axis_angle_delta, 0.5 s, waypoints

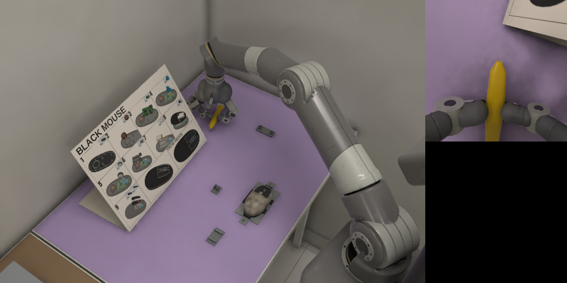R 755 -171 25, 0 1 -100, 88 47 1, 11, tips 0 -20 157, 30 111 168, 0 15 160, -30 114 166. Base. Camera -78 694 1220, 47 -48 -74, -72 -70 0

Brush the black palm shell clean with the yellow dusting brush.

position: -7.3 -3.6 7.5; rotation: 0.34 0.39 -0.85 0.6; gripper: 0.0; thumb: 0.0 0.6 -0.2; index: 0.0 -1.4 0.8; middle: 0.0 -0.8 -0.4; ring: 0.0 -1.1 0.7
base: 0.0 0.0 0.0
